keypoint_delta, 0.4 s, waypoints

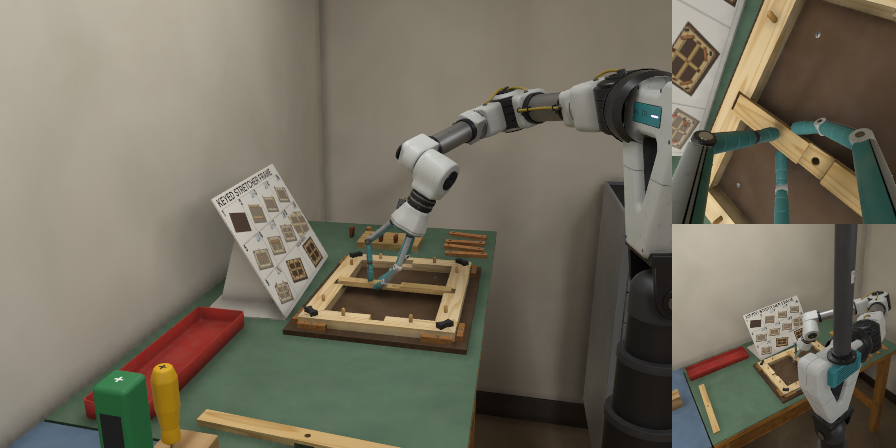R 82 515 1330, -46 89 9, 84 46 -29, 23, tips 0 -13 197, 18 6 199, -20 8 199. Base. Camera 556, -1 27 96, 100 2 0

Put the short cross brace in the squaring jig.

R499501497514506501488492511t500501500i490498497m510498497 B500500500
